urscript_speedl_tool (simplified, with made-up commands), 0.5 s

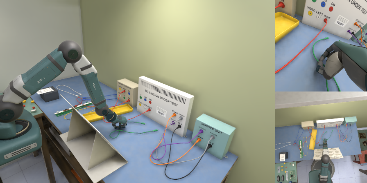R -79 715 929, -6 97 24, 96 0 27, 0, tips 17 38 107, 19 51 108, 7 45 63. Base. Camera 720, 2 43 90, 100 -5 0

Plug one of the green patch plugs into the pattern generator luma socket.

speedl(in_tool([0.000, 0.000, 0.000, 0.00, 0.00, 0.00]), a=5)
rq_move(222)
set_thumb([-0.002, -0.029, 0.004])
set_index([-0.005, 0.032, 0.005])
set_middle([-0.002, -0.002, 0.018])
set_base([0.000, 0.000, 0.000])
